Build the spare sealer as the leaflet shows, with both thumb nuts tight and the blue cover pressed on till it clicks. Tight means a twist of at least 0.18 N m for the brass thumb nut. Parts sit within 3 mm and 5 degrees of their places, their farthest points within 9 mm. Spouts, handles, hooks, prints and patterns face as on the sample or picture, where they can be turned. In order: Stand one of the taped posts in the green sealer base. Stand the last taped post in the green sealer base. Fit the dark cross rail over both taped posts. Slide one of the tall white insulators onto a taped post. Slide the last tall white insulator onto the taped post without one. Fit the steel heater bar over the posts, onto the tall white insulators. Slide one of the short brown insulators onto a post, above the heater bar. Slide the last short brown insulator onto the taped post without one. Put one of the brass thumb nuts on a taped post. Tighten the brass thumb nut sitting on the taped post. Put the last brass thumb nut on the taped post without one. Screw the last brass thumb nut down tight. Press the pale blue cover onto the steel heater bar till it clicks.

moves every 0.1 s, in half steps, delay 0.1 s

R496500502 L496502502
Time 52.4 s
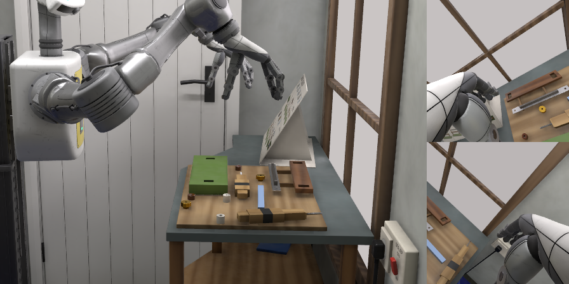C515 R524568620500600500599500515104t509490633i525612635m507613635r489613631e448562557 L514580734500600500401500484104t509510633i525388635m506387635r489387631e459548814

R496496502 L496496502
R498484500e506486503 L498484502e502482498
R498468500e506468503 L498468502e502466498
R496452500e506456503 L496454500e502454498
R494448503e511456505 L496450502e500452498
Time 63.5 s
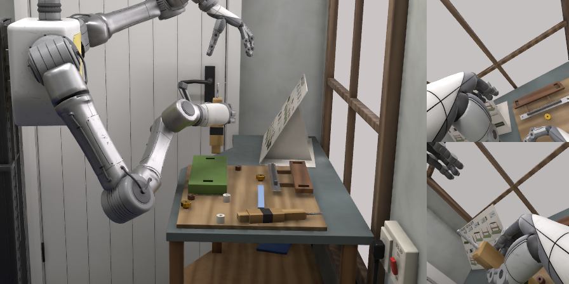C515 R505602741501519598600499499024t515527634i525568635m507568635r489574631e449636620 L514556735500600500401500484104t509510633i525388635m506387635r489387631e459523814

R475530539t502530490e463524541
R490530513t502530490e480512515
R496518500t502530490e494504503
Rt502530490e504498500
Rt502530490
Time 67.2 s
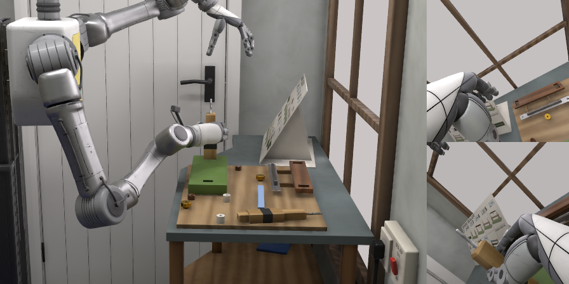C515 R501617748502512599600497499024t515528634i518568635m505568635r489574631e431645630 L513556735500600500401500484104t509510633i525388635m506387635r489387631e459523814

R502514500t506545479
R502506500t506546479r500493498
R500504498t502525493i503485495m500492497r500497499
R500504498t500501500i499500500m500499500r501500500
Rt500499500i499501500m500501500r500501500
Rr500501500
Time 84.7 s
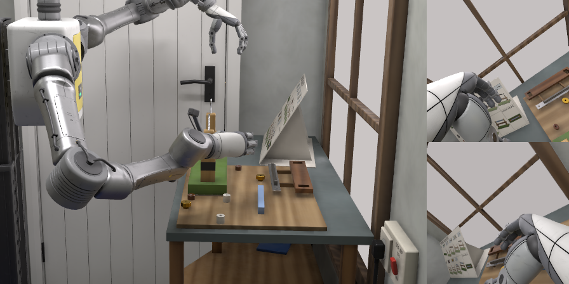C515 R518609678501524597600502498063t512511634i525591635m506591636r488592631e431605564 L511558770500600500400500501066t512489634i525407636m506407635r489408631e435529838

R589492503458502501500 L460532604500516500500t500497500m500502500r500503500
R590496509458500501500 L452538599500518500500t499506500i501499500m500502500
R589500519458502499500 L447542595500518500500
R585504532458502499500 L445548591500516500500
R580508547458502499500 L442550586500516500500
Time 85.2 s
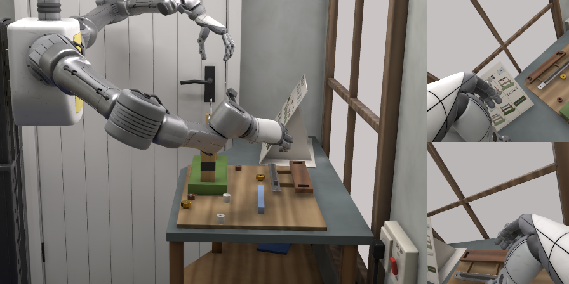C515 R542610680502556583600502496065t512510634i525592635m506592636r488593631e461574567 L501567796501600500401501517059t513486634i525411636m506411635r489411631e405530850

R572512560458500501500e604414594 L439552580500516500500
R561516569458500501500 L440550572500512500500
R550518578456500499500 L453540556500508502500
R541522586456502499500 L466528538
R535526590458502499500 L482514518
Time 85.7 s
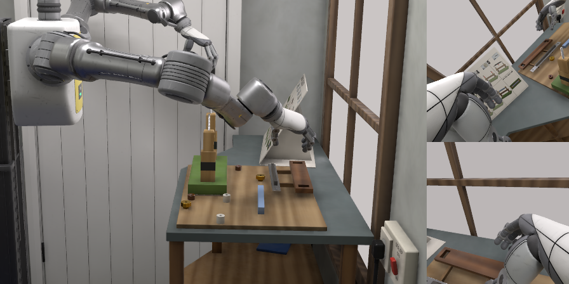C515 R559615695501582557600501496065t512510634i525592635m506592636r488593631e486555590 L487579814500600500404500528059t513487634i525411636m506411635r489411631e380523849

R530528593460500499500 L493506505
R525532592460500499500e549476653 Le508504501
R523538590460500501500e537484657
R523550588464500500500e524502660
R520560580470500500500e510524648
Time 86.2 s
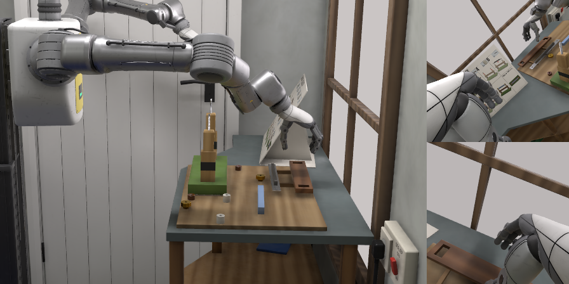C515 R568624717500597524600501495065t512510634i525592635m506592636r488593631e500549626 L486580816500600500404500528059t513487634i525411636m506411635r489411631e377522849

R511558555482500498500
R502550530
R497530510500500498500
R496512502
hold
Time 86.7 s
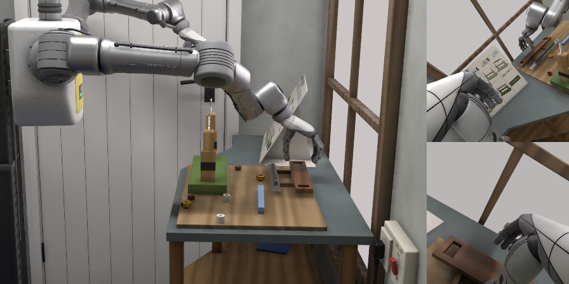C515 R571635726501599513600500495065t512510634i525592635m506592636r488593631e501555648 L486580816500600500404500528059t513487634i525411636m506411635r489411631e377522849

hold
hold
R498502498
R498502496
L497502494
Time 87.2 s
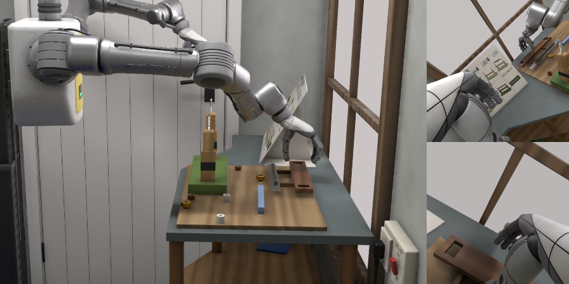C515 R570636727501599513600500495065t512510634i525592635m506592636r488593631e501556648 L486580816500600500404500527059t513487634i525411636m506411635r489411631e377522849

hold
hold
hold
R498518496
R500534496
R500540496
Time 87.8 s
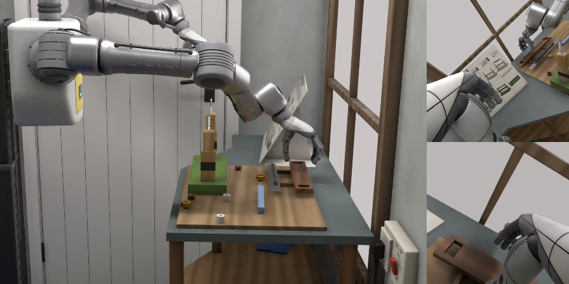C515 R570637726501599513600500495065t512510634i525592635m506592636r488593631e501556648 L486580816500600500404500527059t513487634i525411636m506411635r489411631e377522849

R500536498
R496530499
R498522498500500500500
R498514496
hold
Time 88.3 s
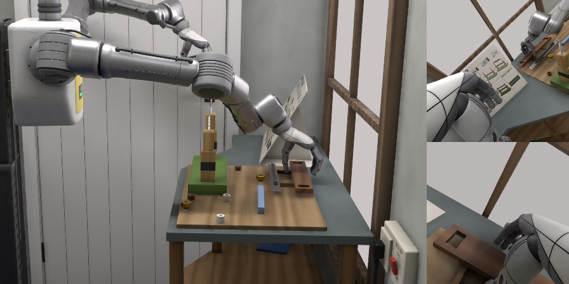C515 R570645726501599513600500495065t512510634i525592635m506592636r488593631e500563649 L486580816500600500404500527059t513487634i525411636m506411635r489411631e377522849

hold
Rt501504500i500498500m500498500r500498500
Rt501507500i500495500m500495500r500495500
Ri500495500
Rt501505500i500495500m500495500r500495500
Rt501504500i500495500m500495500r500495500
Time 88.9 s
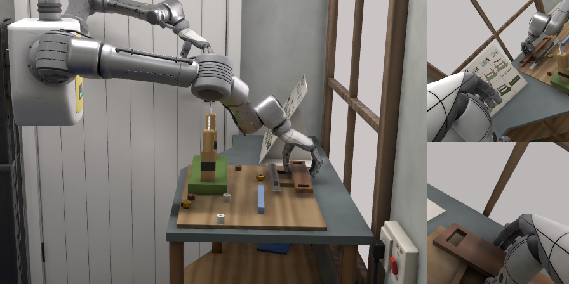C515 R570646726501599513600500495056t513516634i525588635m506588636r488589632e500563649 L486580816500600500404500527059t513487634i525411636m506411635r489411631e377522849

Ri500495500m500494500r500495500
Rt501503500i500495500m500494500r500495500
Rt500499500i499500500m500494500r500495500
Rt500509499i499496500m500498499r500495500
R498500498t501519497i499492499m500497499
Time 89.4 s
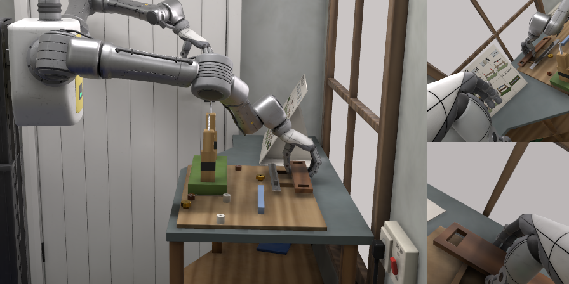C515 R570646726501599513600500495048t513517634i525582635m506582636r488582632e500563649 L486580816500600500404500527059t513487634i525411636m506411635r489411631e377522849

Rt503529494i499486498m500495498r500497499
Rt502526494i499487497m500494498r500496499
Rt502527494i499484497m500491498
Rt502526494
Rt502527494
Rt502527493i499485497
Rt502527493
Rt502527493
R498498498t502527494
Rt502527494
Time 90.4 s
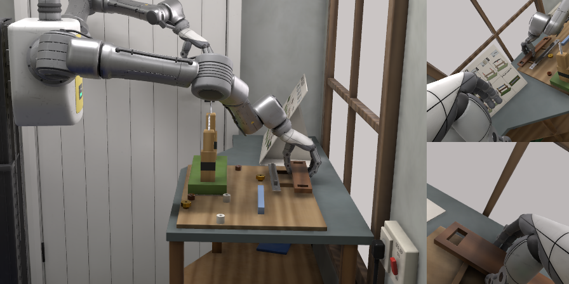C515 R570646726501599513600500495045t514520634i524581635m507581636r488581632e500563649 L486580816500600500404500527059t513487634i525411636m506411635r489411631e377522849

Rt502527494
Rt502527493
Rt502527493
R498492496t502527493
R498476496t502527494e502478500
R492452497t502527494e506456497
R478430499t502527494
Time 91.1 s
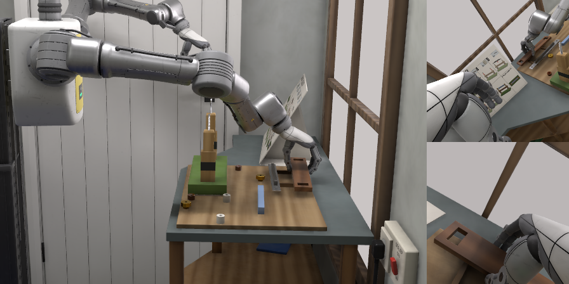C515 R570643726501599513600500495045t514520634i524581635m507581636r488581632e500562649 L486580816500600500404500527059t513487634i525411636m506411635r489411631e377522849

R460414501t502527494
R443408499t502527493
R427410499t502527493e498426470
R417418500t502527493e497430474
R413424501498498502500t502527494e493434479
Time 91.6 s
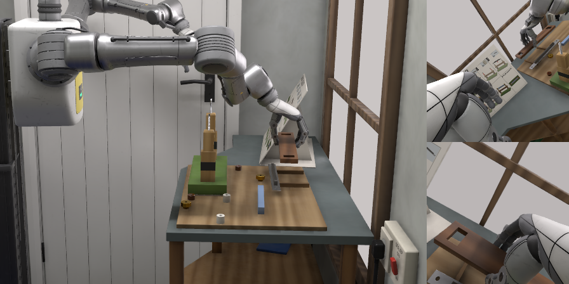C515 R557621726502599514600499495045t514520634i524581635m507581636r488581632e501545641 L486580816500600500404500527059t513487634i525411636m506411635r489411631e377523849

R409428501498496502500t502527494e492438483
R405434502t502527494e490444485
R403432502498496502500t502527493e489440491 L498498498500500498500
R403436502t502527493
R402436502498496502500t502527493
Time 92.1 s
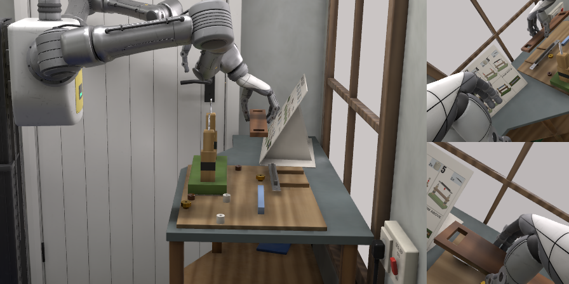C515 R534603727501599513600499497045t514520634i524581635m507581636r488581632e499530635 L486580816500600500404500528059t513487634i525411636m506411635r489411631e377522849

R402438502t502527494
R402440502t502527494e485442506
R400448502498498502500t501527494e484444514
R400458502t501527493e484452520
R415484500498498502500t501527493e490472519
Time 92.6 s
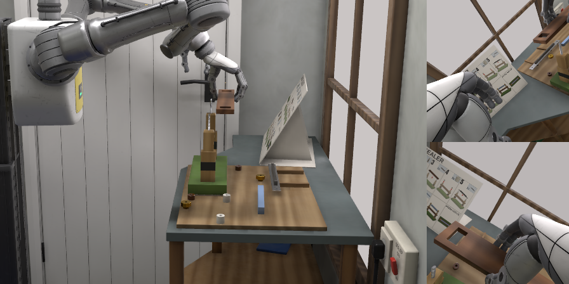C515 R509587728501599513600499499045t514520634i524581635m507581636r488581632e495517635 L486580816500600500404500528059t513487634i525411636m506411635r489411631e377522849

R448510500t501527493
R476524499t501527494
Rt501527494r501496499
R498506496t501527494
Rt501527493
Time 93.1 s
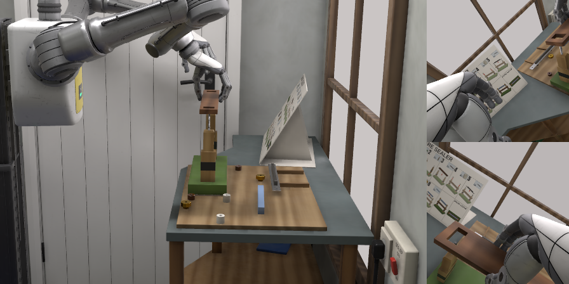C515 R500589729500599513600500500045t514520634i525581635m507581636r489581632e495515639 L486580816500600500404500528059t513487634i525411636m506411635r489411631e377522849

Rt501527493r500496499
R498500498t501527493
R498502498t501527494
R498516498498500500500t501527494
R498532498t501527494
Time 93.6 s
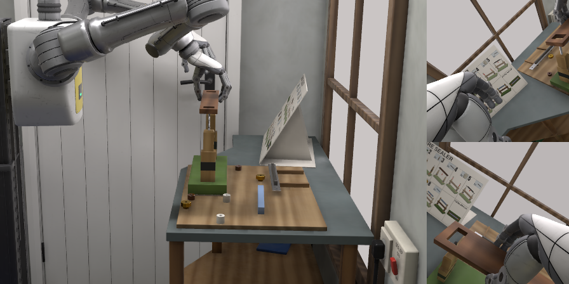C515 R499589729500599512600500500045t514520634i525581635m507581636r489581631e495515639 L486580816501600500404501528059t513487634i525411636m506411635r489411631e377522849

R498544498498500500500t501527493
R500548498t501527493
R500544498t501527493
R498538498t501527494 L498500496
R498526496t501527494e503510508
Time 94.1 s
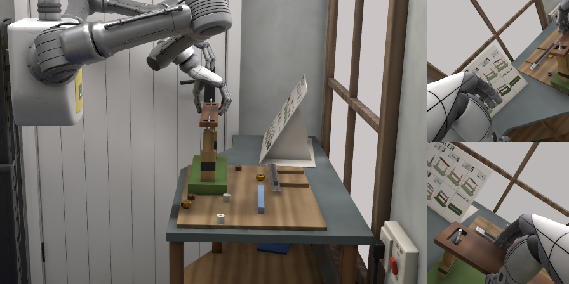C515 R500599729499599511600501500045t514520634i525581635m507581636r489581631e497522641 L486580816500600500404501528059t513487634i525411636m506411635r489411631e377522849

R498516496t501527494
R498510498t501527493
R498514498t501527493
R498520498t501527493
R498530496t501527494
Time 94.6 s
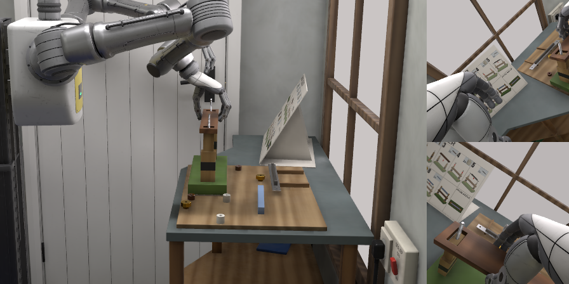C515 R499604729499599511600501500045t514520634i525581635m507581636r489581631e498525642 L486580816501600500404501528059t513487634i525411636m506411635r489411631e377522849

R498536496t501527494
R498538498t501527494
R498540498t501527493
R498540498t501527493
R498532496t501527493e503516506
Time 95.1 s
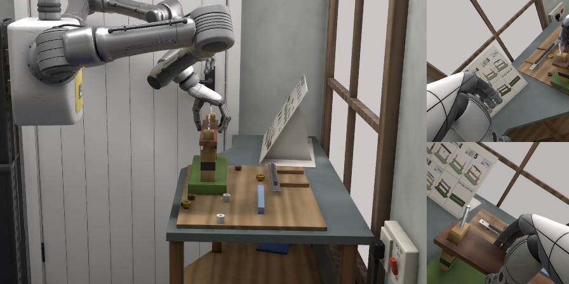C515 R499614729499599511600501500045t514520634i525581635m507581636r489581631e499533644 L486580816501600500404501528059t513487634i525411636m506411635r489411631e377522849

R498524496t501527494
Rt501527494
Rt501527494
Rt501527493
Rt501527493
R498502498t501521496i499489498m500494498r500497500
Rt500507499i500496499m500498499r500499500
Rt500499500i500501500m500501500r500501500
hold
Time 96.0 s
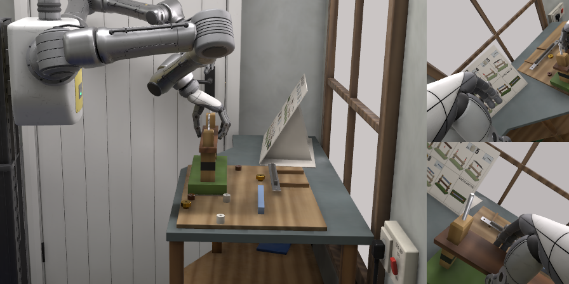C515 R499618729499599511600501500046t513520634i525581635m507582635r489582632e500536645 L486580816501600500404501528059t513487634i525411636m506411635r489411631e377522849

Rt500499500i500501500m500501500r500501500
Rm500501500r500501500
Rt500498500i500503500m500503500r500503500
Rt499494500i500507500m500506500r500506500
Rt499493500i500508500m500506500r500507500
Rt499495500i500504500
Rt500499500
hold
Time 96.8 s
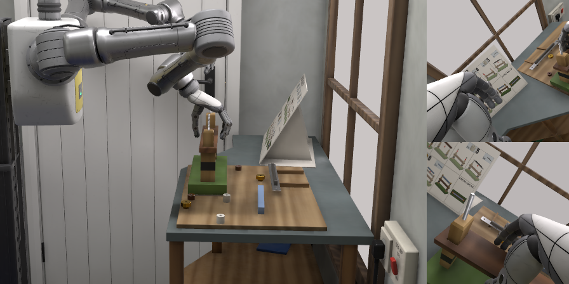C515 R499618729499599511600501500062t512511634i525591635m507589636r489590632e500536645 L486580816501600500404501528059t513487634i525411636m506411635r489411631e377522849

R500498496 L499500494t500498500i500502500m500502500r500502500
R500488496 L503500475t501495500i500505500m500505500r500505500
R499472494 L506500451500504500500t501492501i500508500m500508500r500508500
R499448494 L511500422500510500500t501495500i500505500m500505500r500505500
R499426494500498500500e488438483 L514500402500516500500t501496500i500506500m500505500r500505500
R499406494498496500500e481420480 L517500391500526500500t501497500i500505500m500505500r500504500e579530506
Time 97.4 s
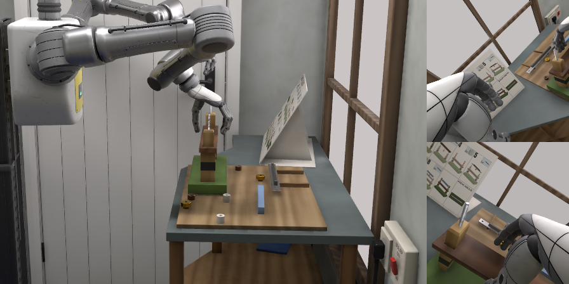C515 R499612728499599511600501500062t512512634i525590635m507590636r489590632e499532643 L487580807500600500405500531046t514480634i525418636m506418635r489418631e382524850

R497394494498492500500e475414475 L519502389500534500500t501497500r500504500
R498388486498488498500e471416461 L518500387500538500500i500503500m500501500
R503392473498484498500e469424443 L516500385500538500500t501485497i499509498m500504499
R507412445498484498500 L516500385500540500500t500499500i500499500m500501500
R512434416496484500500 L518502385498540500500i500498500
